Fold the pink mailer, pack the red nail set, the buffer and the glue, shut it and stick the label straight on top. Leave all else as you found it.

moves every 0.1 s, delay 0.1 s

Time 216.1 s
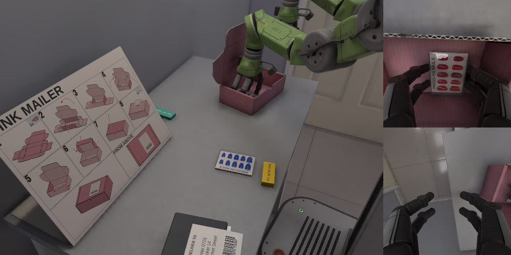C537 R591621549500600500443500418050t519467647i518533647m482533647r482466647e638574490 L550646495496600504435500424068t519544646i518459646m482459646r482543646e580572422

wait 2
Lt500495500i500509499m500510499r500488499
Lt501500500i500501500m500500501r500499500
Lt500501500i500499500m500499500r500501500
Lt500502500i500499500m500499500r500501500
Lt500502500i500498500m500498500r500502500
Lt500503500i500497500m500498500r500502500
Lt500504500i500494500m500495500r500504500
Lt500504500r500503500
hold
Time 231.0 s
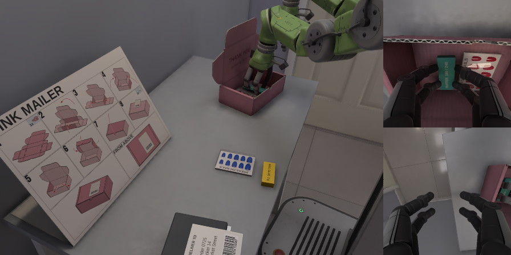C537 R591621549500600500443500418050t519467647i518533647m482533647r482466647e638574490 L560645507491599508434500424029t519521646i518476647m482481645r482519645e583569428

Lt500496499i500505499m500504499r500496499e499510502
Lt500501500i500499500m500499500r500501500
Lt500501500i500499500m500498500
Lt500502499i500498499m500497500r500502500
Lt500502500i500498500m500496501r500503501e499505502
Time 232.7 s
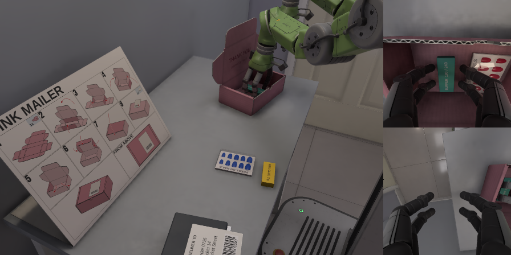C537 R591621549500600500443500418050t519467647i518533647m482533647r482466647e638574490 L560646507492599507434500425047t519531646i518469647m482469647r482531646e582571428

L501488499
L501479498
L502471497
L504466496
L505467495
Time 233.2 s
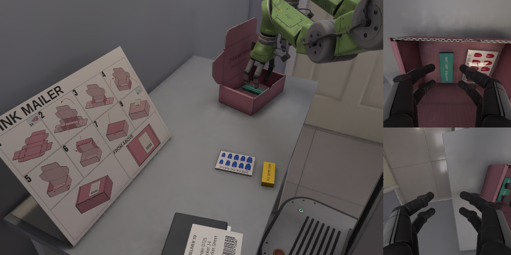C537 R591621549500600500443500418050t519467647i518533647m482533647r482466647e638574490 L561634506492599507434500425047t519531646i518469647m482469647r482531646e583568426

L505473495
L504481496
L502490498
hold
L500500499
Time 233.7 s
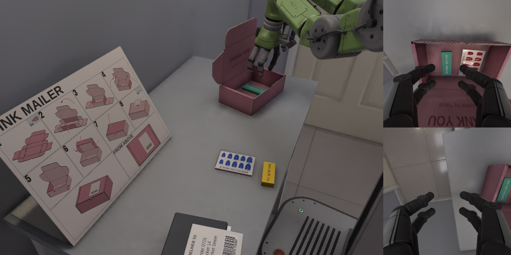C537 R591621549500600500443500418050t519467647i518533647m482533647r482466647e638574490 L562625505492599507434500425047t519531646i518469647m482469647r482531646e584566425

hold
B499500500
B492497502
B479493504
B465488507
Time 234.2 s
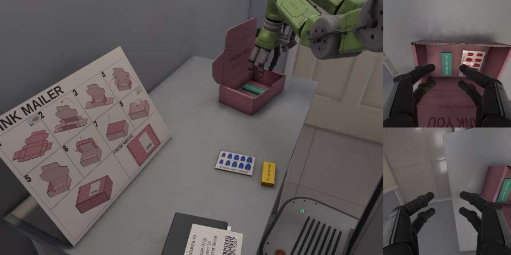C537 R593622548501600500444500417050t519467647i518533647m482533647r482466647e642574488 L564626503493600507435500424047t519531646i518469647m482469647r482531646e588566423

B454485509
B447482510
B445481510
B449482510
B457485509
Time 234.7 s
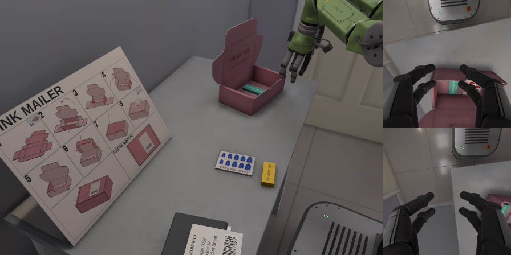C537 R619621538499600500447500415050t519467647i518533647m482533647r482466647e668574481 L592624493491599507438500422047t519531646i518469647m482469647r482531646e616566414

B469489507
B482494504
hold
hold
hold
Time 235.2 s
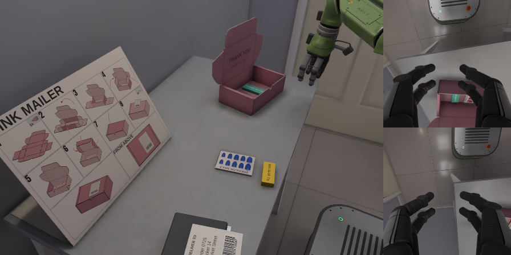C537 R626621536500600500448500414050t519467647i518533647m482533647r482466647e676574479 L600625490491599507439500421047t519531646i518469647m482469647r482531646e625566411

hold
hold
hold
hold
hold
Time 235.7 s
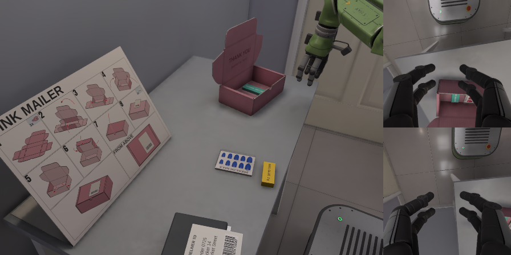C537 R626621536500600500448500414050t519467647i518533647m482533647r482466647e676574479 L600625490491599507439500421047t519531646i518469647m482469647r482531646e625566411

hold
L493500491500503500500
L487500482500507500500
L481500472500511500500
L475500465500514500500
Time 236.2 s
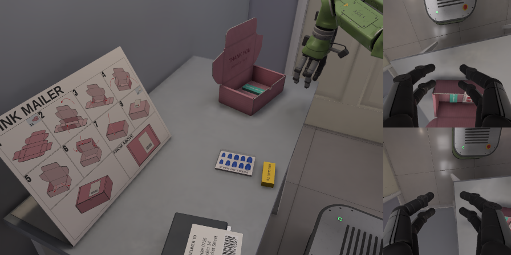C537 R625621536500600500448500414050t519467647i518533647m482533647r482466647e676574479 L594625483492599507431500427047t519531646i518469647m482469647r482531646e625567406

L472501462499515500500
L470502461499516500500
L470502462499516500500
L471501462499515500500
L471501462499515501500
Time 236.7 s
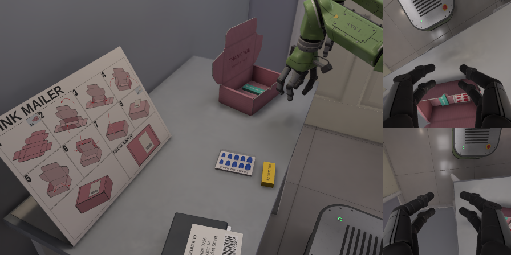C537 R625621536500600500448500414050t519467647i518533647m482533647r482466647e676574479 L578626463496600508413501450047t519531646i518469647m482469647r482531646e626570395

L471501462499516501500
L473501461499516500500
L475501461499515500500
L480501458499515501500
L484501456499516501500
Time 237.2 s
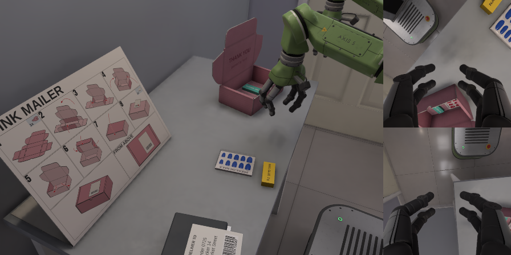C537 R625621536500600500448500414050t519467647i518533647m482533647r482466647e676574479 L563627442498600509403500478047t519531646i518469647m482469647r482531646e626571391

L487502454499516500500
L488502454499515500500
L488501454499516501500
L488501454499516501500
L488501454498515500500
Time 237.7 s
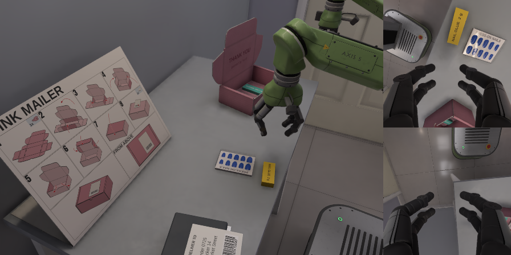C537 R625621536500600500448500414050t519467647i518533647m482533647r482466647e676574479 L556628417501600509400500507047t519531646i518469647m482469647r482531646e628573388

L488501455498515500500
L491501464499512501500
L494501475499509500500
L497500487499505500500
hold
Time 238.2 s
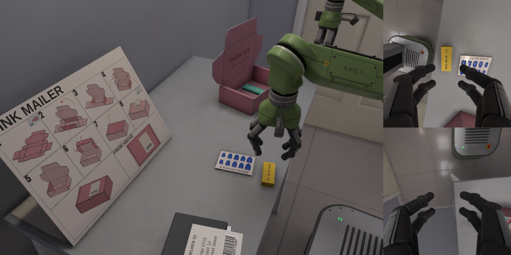C537 R625621535500600500448500414050t519467647i518533647m482533647r482466647e676574479 L551629401502600507404500527047t519531646i518469647m482469647r482531646e626574387

hold
L501499500
hold
hold
L501505499500499500500
L502512497500498500500
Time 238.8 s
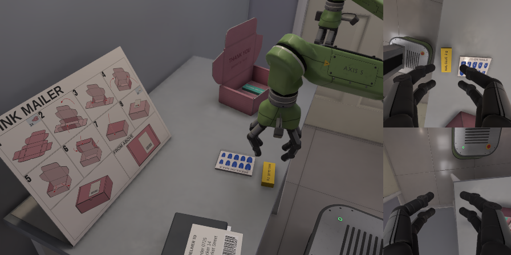C537 R625621536500600500448500414050t519467647i518533647m482533647r482466647e676574479 L551629400502600507404500526047t519531646i518469647m482469647r482531646e626574387

L503519496500498500500
L503524496500497501500
L502525496500497501500
L502522497
L502519499500499500500
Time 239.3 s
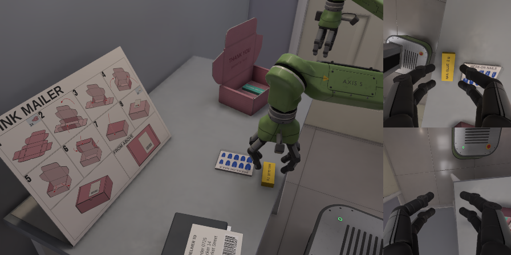C537 R625621536500600500448500414050t519467647i518533647m482533647r482466647e676574479 L552640399502600507402500522047t519531646i518469647m482469647r482531646e627577387

L501516499
L501512500
L500508500
hold
hold
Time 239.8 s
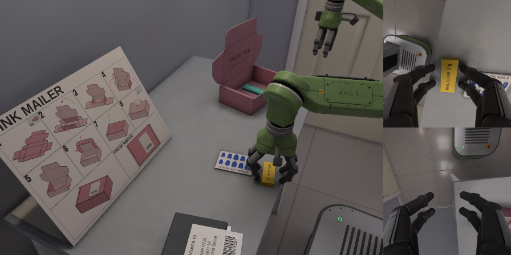C537 R625621536500600500448500414050t519467647i518533647m482533647r482466647e676574479 L552647399502600507402500521047t519531646i518468646m482469647r482531646e627579387

L501501499
hold
Lt500498500i500503500m500503500r500498500
Lt500492500i500508500m500508500r500492500
Lt500489500i500512500m500512500r500489500
Lt500489500m500512500r500489500
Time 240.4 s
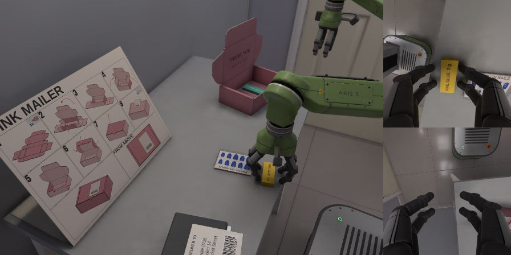C537 R626621536500600500448500414050t519467647i518533647m482533647r482466647e676574479 L552647398502600506402501521039t519525646i518469647m482475647r482525646e627579387

Lt500496500i500512500m500505500r500491500
Lt500498500i500513499m500500499r500501500
L500502500t500497499i500501499m500508497r500495498
Lt500491497i500506497m500516494r500487495
Lt500486495i500513495m500522492r500479492
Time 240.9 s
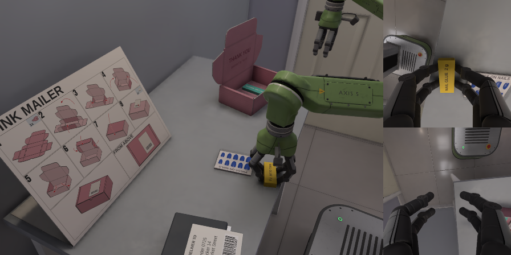C537 R625621536500600500448500414050t519467647i518533647m482533647r482466647e676574479 L552647398502600506402501521028t519520646i518476646m482479646r482521646e627579387

Li500515495m500522492
hold
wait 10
L501499500
L501495500
L501486500
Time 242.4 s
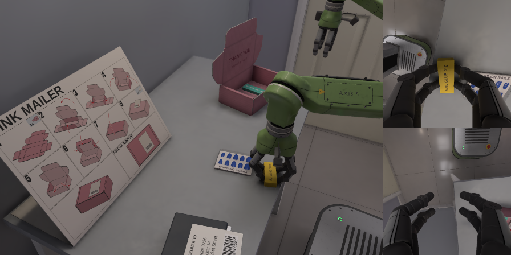C537 R625621536500600500448500414050t519467647i518533647m482533647r482466647e676574479 L552647399502600507402500521025t519518646i518477646m482479646r482520646e627579387

L501477499
L501472499
L501470500
L501470500
L500471500
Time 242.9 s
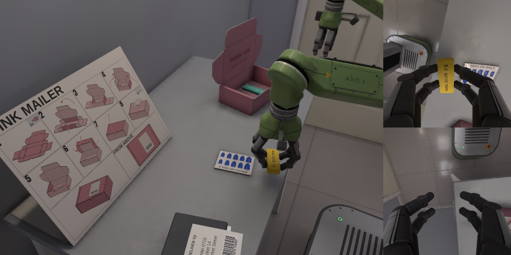C537 R625621536500600500448500414050t519467647i518533647m482533647r482466647e676574479 L552632399501600507402500521025t519518646i518477646m482479646r482520646e628575387

L500477499
L500484499
L501491499
hold
L501500500
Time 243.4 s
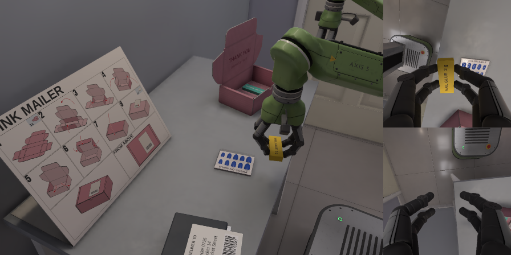C537 R625621536500600500448500414050t519467647i518533647m482533647r482466647e676574479 L552625398502600507402500521025t519518646i518477646m482479646r482520646e627572387

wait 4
L501499500
hold
hold
L501500509500497500500
L501500520500493500500
L500500533500489500500
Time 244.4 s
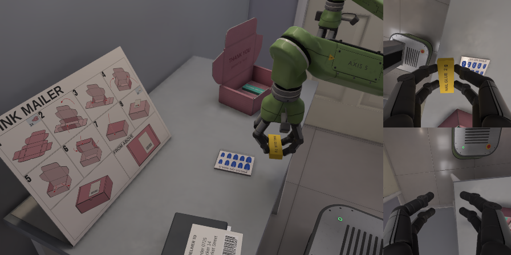C537 R625621535500600500448500414050t519467647i518533647m482533647r482466647e676574479 L552625403502600507401500516025t519518646i518477646m482479646r482520646e627572387

L500499542500486501500
L500499546500485501500
L500500547501484500500
L499499547501484500500
L499499546501484500500
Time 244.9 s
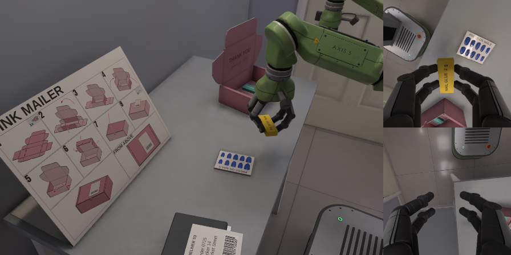C537 R625621536500600500448500414050t519467647i518533647m482533647r482466647e676574479 L552625428499600506401500488025t519518646i518477646m482479646r482520646e622570391

L500499546501484500500t499488495i500513496r500480492
L500499546501484500500
L500499547501484500500
L500500547501484500500
L499499546501484500500
